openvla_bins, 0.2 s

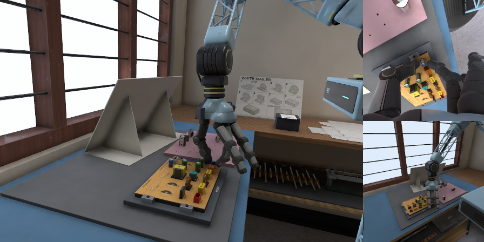R 94 108 708, 1 99 15, 69 10 -71, 17, tips 0 -21 176, 30 112 167, 0 19 178, -30 113 166. Base. Camera 330, 6 -97 -23

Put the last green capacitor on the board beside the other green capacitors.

128 118 129 128 133 129 29 128 128 128 128 133 124 128 128 128 128 132 125 128 128 128
